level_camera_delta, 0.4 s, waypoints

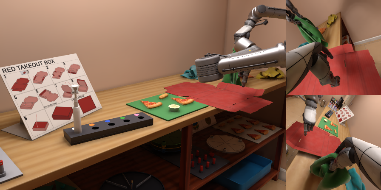R 609 242 1738, 2 100 1, -90 2 -43, 0, tips 19 47 121, 18 62 127, 7 48 68, -11 46 60. L 548 384 1459, -1 100 -2, -38 -2 -92, 44, tips 12 -10 131, 16 -95 135, 7 -47 80, -11 -43 72. Base. Camera 1360, 0 30 96, 100 0 0

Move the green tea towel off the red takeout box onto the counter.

R526586474500496500500t503526486i508466475m500499501r500500501 L403512427520499492487t502492491i500512489m500500500r500499500 B500500500
